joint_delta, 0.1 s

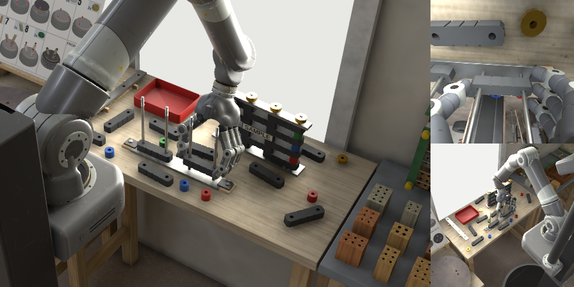R joints 6 49 3 99 -24 66 68, 502 -42 892, -42 -2 -91, 7 -100 -1, 99, tips 0 -63 175, 30 54 178, 0 59 178, -30 55 178. Torso joints 847. Base. Camera -554 -716 1975, 66 40 -63, 56 -83 6

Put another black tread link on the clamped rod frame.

R499513499496503491504485t500502500i500500500m500496500r500500500 B500500500
